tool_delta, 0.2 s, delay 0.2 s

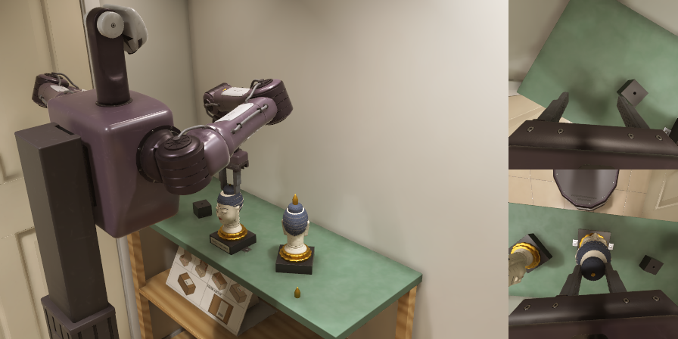R -96 755 1552, 0 100 0, -80 0 59, 39. L -312 835 1769, 14 94 31, 92 0 -39, 85. Base. Camera 948, -1 41 91, 100 3 0

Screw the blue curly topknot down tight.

R500499499500500499510 L500500500 B500500500
